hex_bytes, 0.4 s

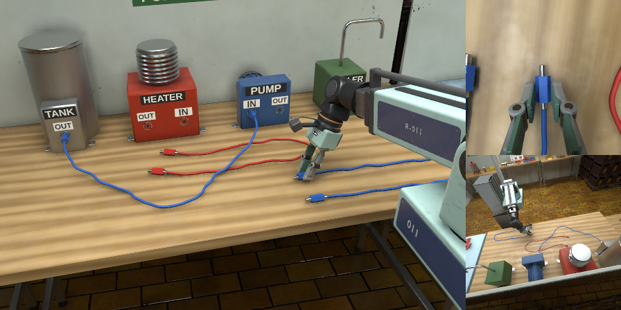R 175 665 977, -36 92 -15, -37 0 93, 19. Base. Camera 684, -1 53 85, 100 2 0

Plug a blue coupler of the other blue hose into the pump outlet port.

85480C741800800800FF4800800800
